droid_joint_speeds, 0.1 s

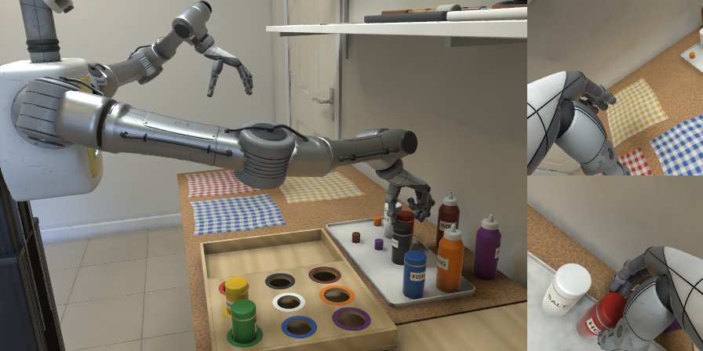R joints 69 31 -56 41 -123 51 -155, 862 -179 87, 0 0 -100, 100 0 0, 56, tips 13 16 134, 26 87 135, 7 87 135, -11 43 71. L joints 55 79 -19 121 -103 95 -131, 513 292 372, 0 0 -100, -100 0 0, 104, tips 9 10 133, 25 -112 135, 6 -113 135, -11 -113 131. Torso joints 732. Base. Camera 256 -1116 568, 23 92 -32, 97 -26 -4

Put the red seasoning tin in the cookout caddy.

[0.00, 0.00, 0.00, 0.00, 0.00, 0.00, 0.00, 0.45, 0.000, 0.000, 0.000, 0.000, 0.000, 0.000, 0.000, 0.000, 0.000, 0.000, 0.000, 0.000, 0.00, 0.00, 0.00, 0.00, 0.00, 0.00, 0.00, 0.00, 0.000, 0.000, 0.000, 0.000, 0.000, 0.000, 0.000, 0.000, 0.000, 0.000, 0.000, 0.000, 0.000, 0.000, 0.000, 0.00]
